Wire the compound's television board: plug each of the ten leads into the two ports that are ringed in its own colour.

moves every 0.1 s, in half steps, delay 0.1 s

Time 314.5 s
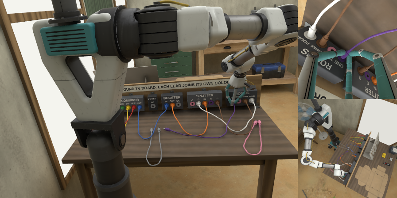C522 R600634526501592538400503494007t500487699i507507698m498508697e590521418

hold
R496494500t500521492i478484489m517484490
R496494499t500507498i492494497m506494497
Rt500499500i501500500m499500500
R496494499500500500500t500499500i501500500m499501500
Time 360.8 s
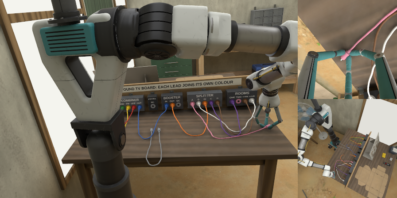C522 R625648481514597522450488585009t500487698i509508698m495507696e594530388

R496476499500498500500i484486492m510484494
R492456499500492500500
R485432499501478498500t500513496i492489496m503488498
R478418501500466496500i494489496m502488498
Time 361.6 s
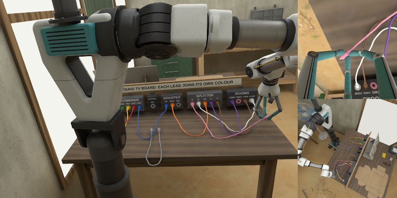C522 R621633482511596525432489573009t500485699i508507698m493506697e595524382

R476470564498450495500
R478484577498450495500t500517494m502488497
R479492586498450495500
R477494590498452493500i496488497m501488498
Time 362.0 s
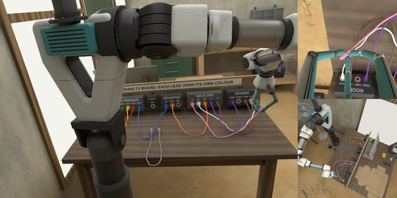C522 R617628492507596526413493549010t500485699i508507698m493506697e595526389

R479496590498452493500
R478498588498452493500e486518589
R475504585500450494500
R472512575500452494500
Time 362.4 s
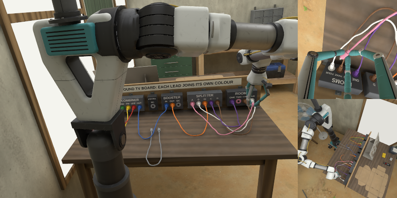C522 R614628506503597526403496526010t500485699i508506698m493506698e593529402

R470524559500454494500
R469532544500462494500
R473532537500470496500
R479524533500478496500
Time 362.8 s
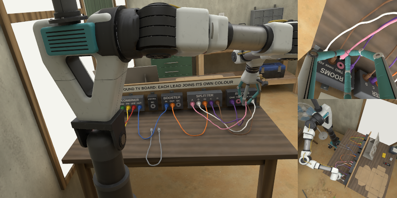C522 R610631515500597526400498504010t500485699i508506698m493505698e591531410

R488514532
R493506525
R496500516
hold
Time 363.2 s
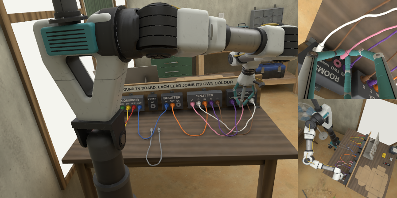C522 R608635520499597526400500495010t500485699i508506698m493505698e588534416

hold
hold
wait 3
R494496498
hold
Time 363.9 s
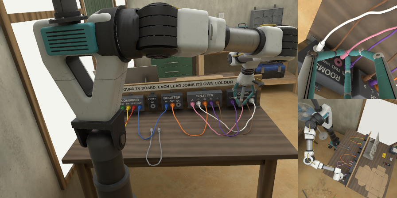C522 R608635521499597526400500495010t500485699i508506698m493505698e588534417

hold
hold
R497494501500496500500
R496494505502494501500
R498494512502494501500
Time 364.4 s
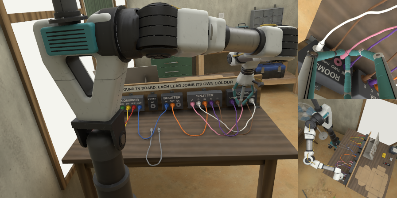C522 R608635521498597526400500494010t500485699i508506698m493505698e588534417

R498494516
R498494516
R498494516504498500500
R498496510511498498500
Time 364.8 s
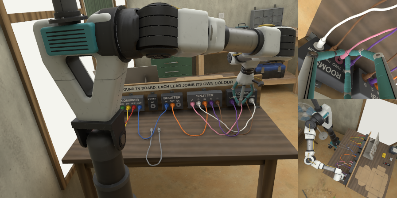C522 R608634524497596526400500492010t500485699i508506698m493505698e587535419

R498496506520500497500
R497496501525500496500i496487496m500489498
R497496501529500496500t501519493i493486495m502487497
R497494503525500496500t501521492i491484494m505485496
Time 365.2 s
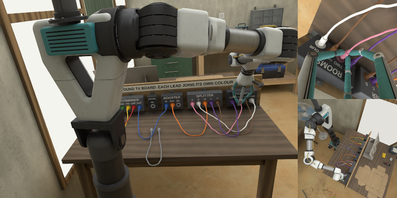C522 R608634525498594533400501491010t500485699i509506698m493506698e588535415

R495494502520500499500t501522491i488483492m507483494
R494492504513500499500t501521492
Rm506483494
hold
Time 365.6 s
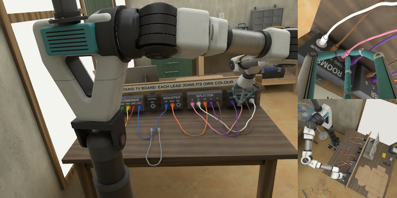C522 R608634525500590543400504492010t500486698i510506698m493505698e590536409

hold
hold
Rt501521492m505483495
Rt500516494i490489495m506491496
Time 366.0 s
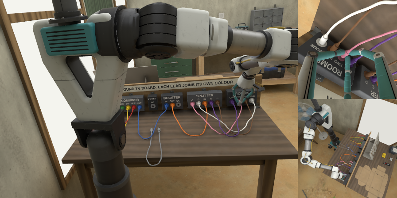C522 R608634525500590544400504492010t500486698i509506698m493505698e590536408

R497494501t500505499i497495499m501496499
R498496499t500499500i501500500m499500500
Ri501500500m498501500
R497498497t500498499i501500499
R498498495496496499500t500498500i501500499m497502500
R498498495491492497500t500497500i502500500
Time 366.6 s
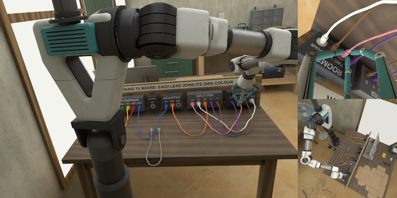C522 R608634526500589545400504492015t500483698i511508698m491506698e590536408

R498498493481484493500i503501500m498501500
R498498493473478492500t500501500
R497498490467474490500i501500500e483488564
R495496490466472489500e480490571
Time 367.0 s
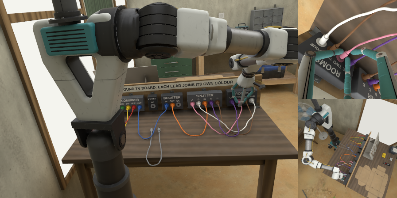C522 R608635524499594534402506481018t500482698i514509698m489507698e589535414

R495494490467474490500t500499501i502500501m495502501
R497494490469476491500i503501501
R497496490477482494500i504501501
R496496494483486494500
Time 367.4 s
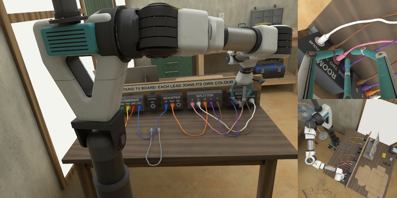C522 R608635522500598518406506467023t500481699i514510698m485509699e586534423

R498496495i503500501
R497496497494496498500t500499500i503500501
Ri503500501m499501500
Ri504500501
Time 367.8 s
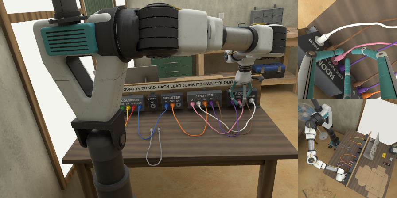C522 R608635521501599514407506464024t500481699i516510699m484509699e585533425

Ri504500501m498501500
Ri504500501
Rt500499500i504500501
R501500496501500498500
R504502495t500502500i499499500m501499500
Rt500505500i496498500m503498500
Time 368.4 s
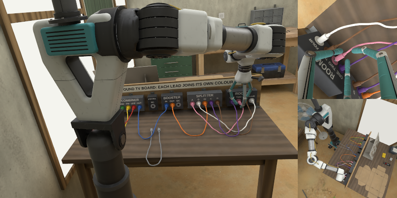C522 R609635521501599514407506464027t500480699i517510700m482510699e585534426

Ri496498500
Rt500505500i496497500m503498500
Rt500505500i496496499m503498500
Ri495496499m503498500
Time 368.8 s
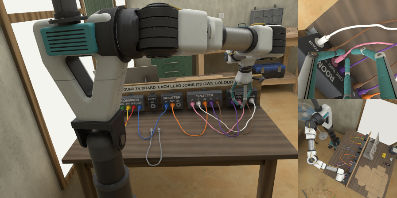C522 R609636521502599514407507464017t500487699i514509700m486508699e585534425

Rt500505500m503498500
Rt500499500m503498501
Rt500499500i495496500m503498501
Rm504498500
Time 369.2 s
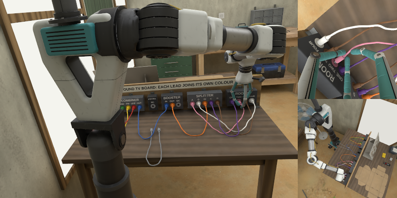C522 R609636520502599514407507464014t500488700i513509700m489506700e585534425

Ri494495499m505497500
Ri493494499m505497500
Ri493494499m505497500
Ri493494499m500500499
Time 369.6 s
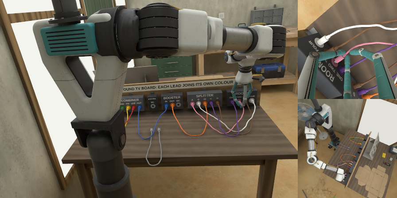C522 R609636521502599514407507464008t500487700i510507701m494504700e585534425

Ri493494498
Ri492494498
Rt500502500i496496498m501499500
Rt500507497i490492495m508495497
Rt500513495i483488491m515491493
Rt500517494i478486489m519489491
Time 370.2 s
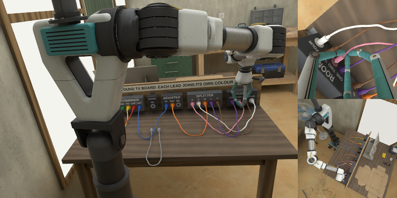C522 R609636521502599514407507464003t500487699i505505700m495503699e585534426

hold
Ri481487490
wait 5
R494494500
R493492502
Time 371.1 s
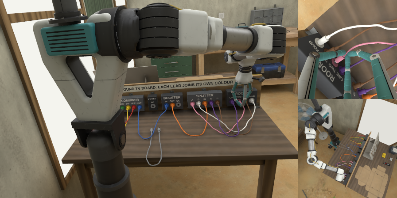C522 R609636521502599514407507464001t500489699i504504700m496503698e585534426

R491490507
R491490512
R493490519
R493490525
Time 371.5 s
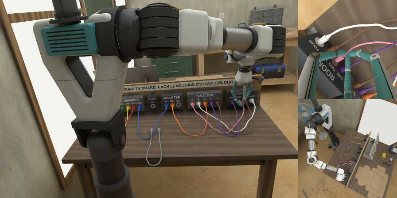C522 R609635521502599513407507464001t500489699i504504700m497503698e584534426

R491488529
R490488533
R489486534
R487488536
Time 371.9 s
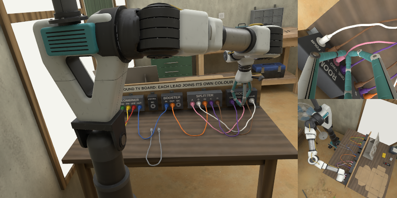C522 R610635522502599512407506465003t500490699i506506700m498505698e583534428

R485488535i478485489
R483488534t500513495
R483486534
R482488532506498500500
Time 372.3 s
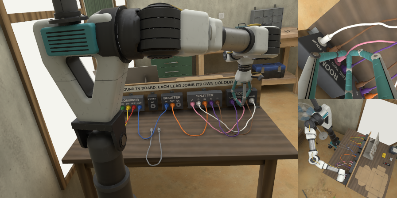C522 R610635523502599511407506465004t500491698i507507701m500506698e582534430

R486492516
R490496498
R491498497
R492498497
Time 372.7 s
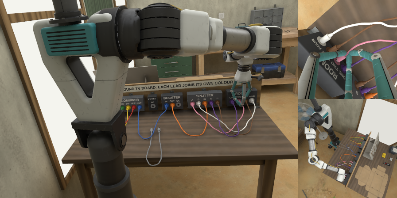C522 R609635522502599513406507465003t500490698i507506701m499506698e583534429

hold
hold
hold
R492494505
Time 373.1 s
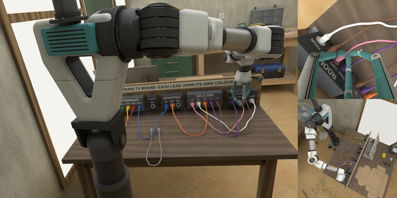C522 R609635522502599514407507465003t500490698i507506700m499505698e584534427

R491492507
R489490513
R489488519
R488488526
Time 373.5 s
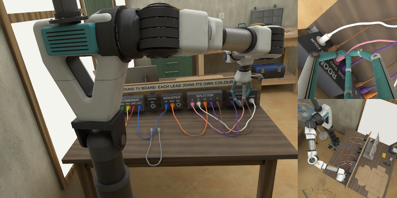C522 R609635522502599513407507465003t500490698i507506701m499505698e584534427

R486486531
R485488535
R482488536
R484488532
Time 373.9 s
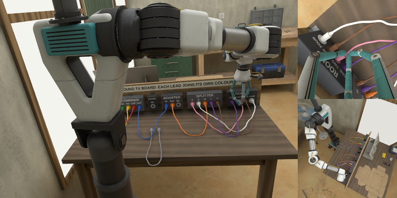C522 R609634523502599512406506465003t500490698i506507701m499505698e582534429

R483488534
hold
R484488530
R489492513
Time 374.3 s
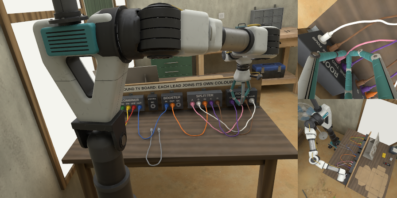C522 R609634524503599511406506466003t500491698i506507701m499506698e582535431

R495496496
R496498492
hold
hold
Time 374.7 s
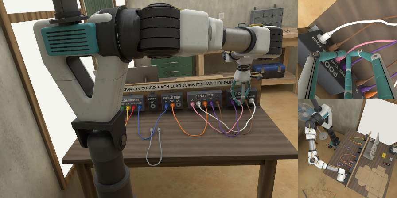C522 R608634523502599513407507465003t500490698i506507700m498505698e583534429

Rt500512496i480486490m513489493
Rt500507498i487490494m507493497
Rt500505498i489491495m505494497
hold
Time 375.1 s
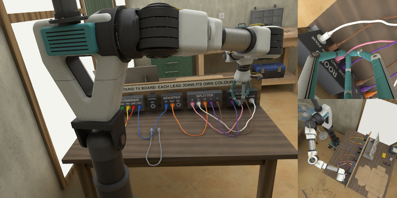C522 R608634523502599514407507465003t500489699i506506700m497504699e584534427

Rt500503499i494494496m501496498
R499496497t500497500i504499498m493502500
Rt500493501i510503499m487505501
R498496495t500492501i512503500m487506501
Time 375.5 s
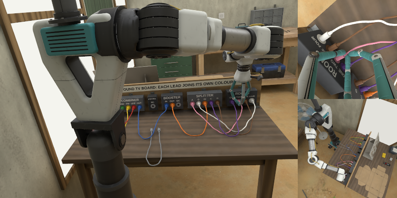C522 R608634523502599514407507464007t500487698i506507699m493505698e584534427

R498496493t500493501i513503501m492504501
R497494490t500496500i511501501
R497484486t500499500i509501501
R489472479t500501500i508500501
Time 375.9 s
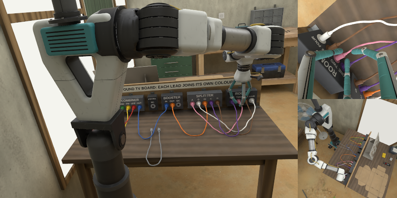C522 R608634523502599514407507464027t500479699i516511699m483509699e584534427

R467462469499502502500e521474461
R438458460500502504500i502500501
R403468456502504507500i496500500
R375480458502504507500i495499500
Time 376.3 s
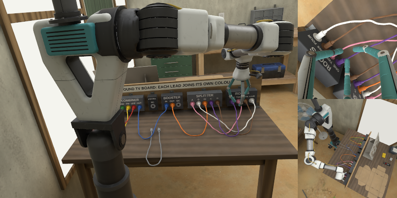C522 R603629518501599514406506465030t500480699i523511700m483510699e587531421

R357492460501506509500
R349498463501506509500i498499500
R347498465501506509500
R347500465501506509500
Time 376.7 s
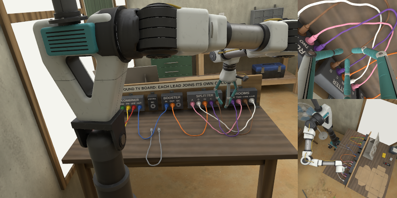C522 R582628513498599515405503468027t500480699i518510700m483510699e590530413

R345500464501506509500e502506490
R345500464501506509500
R346500462501506509500
R347500465502506511500
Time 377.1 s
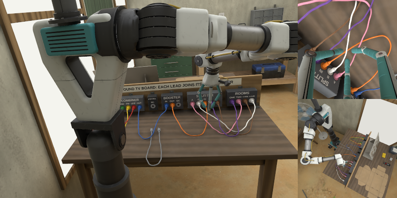C522 R558628507494599516404499471027t500480699i518510700m483510699e590531411

R347502463
R347502465503504510500
R347502465501506509500
R347500465501506509500e483530530
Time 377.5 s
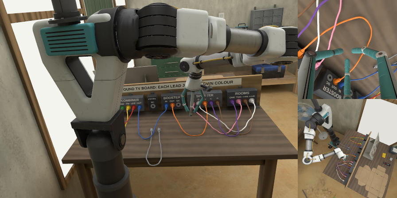C522 R532629501490598518404495474027t500480699i518510700m483510699e588536414

R349500465501506509500e479532535
R353500465501506509500e475534538
R367500468501504509500
R383500471502504507500
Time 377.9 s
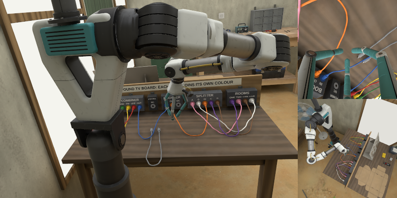C522 R509629496486597519403490478027t500480699i518510700m483510699e584542421

R406500478502504507500
R430500482
R457500488
R477498494
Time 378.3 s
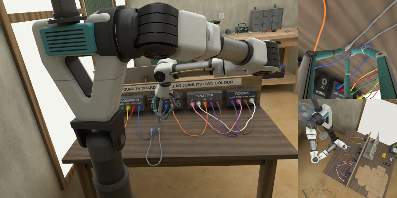C522 R497630494484597519403488479027t500480699i518510700m483510699e581546424

hold
hold
hold
R498514499
R497532501500502500500
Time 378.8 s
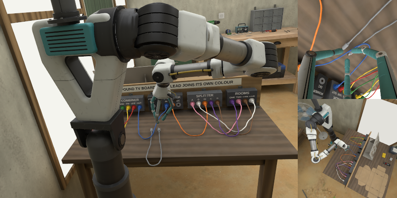C522 R496629493483597519403487479027t500480699i518510700m483510699e580547425

R499556504500504500500
R497570508500506500500
R490572511
R482564513502504501500
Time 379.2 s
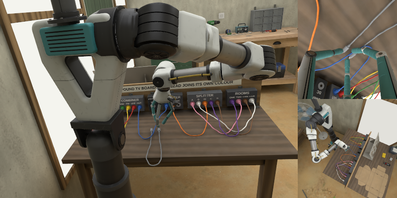C522 R496638494484597519403487481027t500480699i518510700m483510699e578552425

R481552510
R485540507t500502500i497499500m502499500
R490526503t500505500i495498500m504498500
R496514500i495497500m504498500
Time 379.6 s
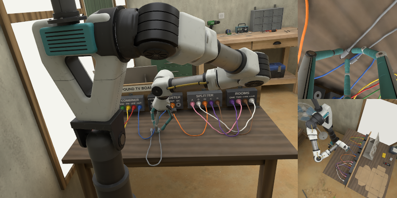C522 R494646496483597520402487482026t500481699i517509700m483509699e575556426

R496508499t500505500i495497500m504498500
Rt500499500i499499500m504498500
Rm501500500
Rt500508498i491494497m509495497
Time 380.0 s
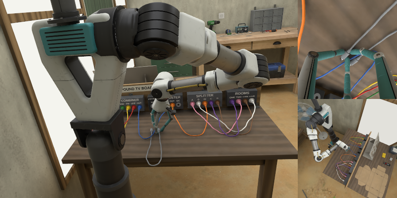C522 R493647496483596521402487482017t500485700i512508700m487507700e575556426

Rt500515495i482489492m517490492
Rt500521493i476485489m524486489
Rm520486490
Rt500519493m516487492
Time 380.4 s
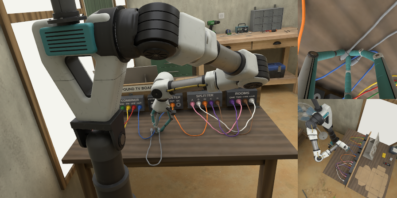C522 R493647496484596521402487482008t500486699i507507698m496507697e575557426

hold
R499494497
R501476498
R503450497
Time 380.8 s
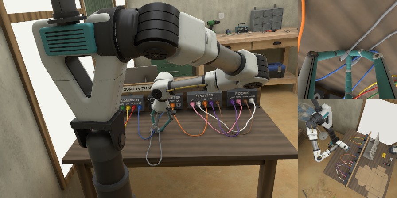C522 R493647496484596521402487482008t500486698i507507698m497507697e575557426

R505418498501502498500t500514496i486489494m508490496
R512400507502504494500t500513496i487490494e523448508
R527394529503506492500
R547410558502506490500
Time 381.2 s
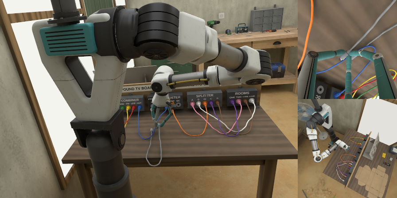C522 R495636496485597521402488484008t500486699i507507698m496507697e578550427

R565440584502506490500
R579470604502506490500
R586486613503506491500
R587502609503506491500
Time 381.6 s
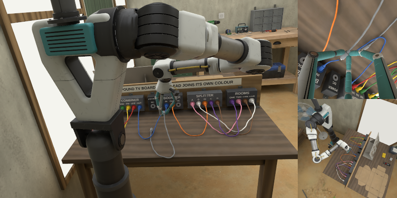C522 R505627509491597523401494487008t500486699i507507698m496507697e578544432

R587520592503504491500
R578536572503504492500
R562542551503504492500
R546536538
